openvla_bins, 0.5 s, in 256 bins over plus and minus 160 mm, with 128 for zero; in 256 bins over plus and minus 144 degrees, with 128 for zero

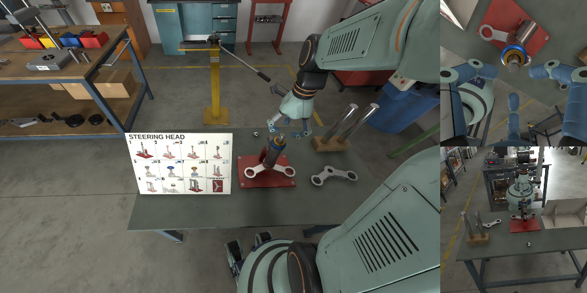R 225 -57 554, 0 59 81, 99 -12 9, 48, tips 0 -32 132, 28 15 132, -28 16 132. Base. Camera 734, 0 -59 -81

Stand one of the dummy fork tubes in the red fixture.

128 125 124 128 128 128 85 128 128 128 128 128 128 128 128 128 128 128 128
